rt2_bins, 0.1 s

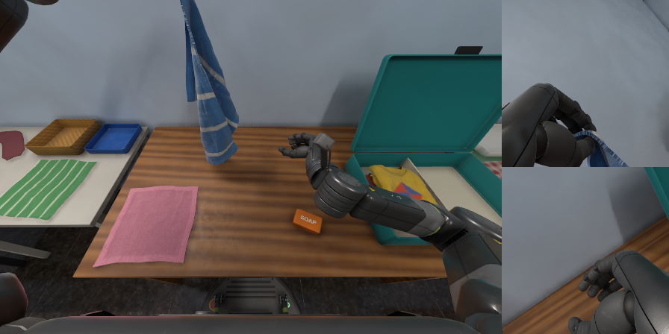R 463 -108 238, 63 64 -44, 72 -69 4, 34, tips 15 23 124, 21 72 125, 4 72 125, -13 73 122, -28 75 109. L 576 134 555, 43 -69 -58, -33 48 -81, 0, tips 16 -41 123, 21 -56 125, 4 -53 123, -13 -51 122, -28 -53 109. Base. Head 0 48. Camera 102 0 587, 62 0 -78, 0 -100 0

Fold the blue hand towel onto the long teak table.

0 127 129 127 131 128 127 161 128 128 128 128 128 128 128 128 128 128 128 128 128 128 128 129 128 129 129 127 127 255 128 128 128 128 128 128 128 128 128 128 128 128 128 128 128 128 128 128 128 128
